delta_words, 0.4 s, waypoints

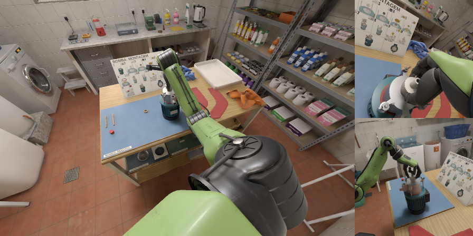R -48 432 584, 0 100 0, 8 0 100, 33, tips 16 22 125, 24 70 125, 7 70 125, -10 43 56. Base. Head -38 52. Camera 712, 0 79 62, 100 0 0

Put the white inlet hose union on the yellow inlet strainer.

R down 1 cw 3 tipleft 1 close 15t501512498i499495499m500494498r500500500 B500500500
